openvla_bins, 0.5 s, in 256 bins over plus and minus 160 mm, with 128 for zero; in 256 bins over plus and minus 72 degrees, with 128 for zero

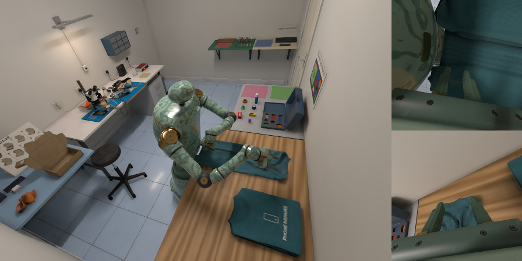R 477 193 1060, 88 35 32, -23 90 -37, 52. L 79 149 1345, -9 56 82, 92 37 -15, 26. Base. Camera 1884, -14 -73 -67

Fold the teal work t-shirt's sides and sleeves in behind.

115 133 150 108 108 141 121 128 128 128 128 128 128 60 128 128 128
